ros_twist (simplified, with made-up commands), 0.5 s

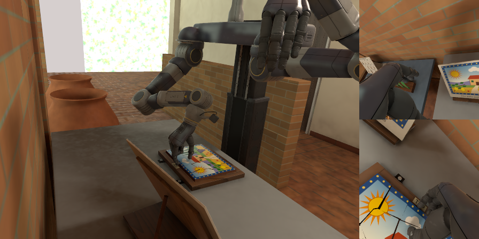R 293 54 40, -18 1 -98, 98 -6 -18, 26, tips 15 19 124, 15 75 126, 6 43 72, -10 40 65, -21 39 58. L 402 411 443, 0 0 -100, -87 -50 0, 96, tips 15 12 123, 21 -106 124, 4 -106 125, -13 -107 122, -28 -104 102. Base. Camera 829 689 475, -59 -74 -32, -79 61 6

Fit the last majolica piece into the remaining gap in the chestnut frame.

right_twist: {linear: {x: -0.014, y: -0.065, z: 0.144}, angular: {x: 0.00, y: -0.07, z: 0.60}}
right_gripper: {position: 0.071}
right_thumb: {thumb_x: 0.000, thumb_y: -0.056, thumb_z: -0.003}
right_index: {index_x: 0.002, index_y: 0.052, index_z: -0.003}
right_middle: {middle_x: 0.000, middle_y: 0.000, middle_z: 0.003}
right_ring: {ring_x: 0.000, ring_y: 0.000, ring_z: 0.002}
right_little: {little_x: 0.000, little_y: 0.000, little_z: 0.000}
left_twist: {linear: {x: 0.000, y: 0.000, z: 0.000}, angular: {x: 0.00, y: 0.00, z: 0.00}}
left_gripper: {position: 0.096}
left_thumb: {thumb_x: 0.000, thumb_y: 0.000, thumb_z: 0.000}
left_index: {index_x: 0.000, index_y: 0.000, index_z: 0.000}
left_middle: {middle_x: 0.000, middle_y: 0.000, middle_z: 0.000}
left_ring: {ring_x: 0.000, ring_y: 0.000, ring_z: 0.000}
left_little: {little_x: 0.000, little_y: 0.000, little_z: 0.000}
cmd_vel: {linear: {x: 0.000, y: 0.000}, angular: {z: 0.000}}
